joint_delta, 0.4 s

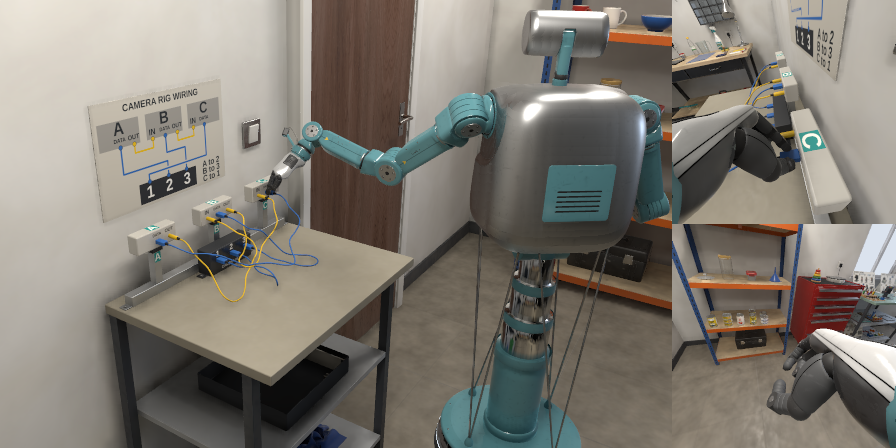R joints 4 22 4 137 -8 -99 86, 429 -371 213, 55 15 -82, 26 -97 0, 10, tips 18 30 107, 17 65 108, 7 44 74. L joints 41 27 49 65 -50 -85 103, 331 761 165, 27 42 -87, 90 -44 6, 2, tips 11 -35 123, 16 -60 126, 6 -45 63. Torso joints 389. Base. Camera -1566 788 860, 91 -11 -39, -12 -99 2

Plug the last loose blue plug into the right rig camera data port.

R504499495499497497500499t500500500i500500500m500500500 L507509498477504516507498t508470486i507534482m500500500 B500500500
